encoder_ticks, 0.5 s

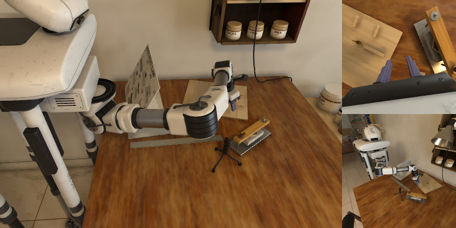R joints 30 105 -93 104 -92 69 53, 769 221 914, 32 15 -94, 40 -92 -2, 40. Torso joints 584. Base. Camera 444 -659 1616, 4 76 -65, 100 -5 0
2392,3247,985,3232,1005,2837,2654,40,584,0,0,2048

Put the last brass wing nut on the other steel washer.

2268,3193,970,3124,1004,2792,2382,40,584,0,0,2048
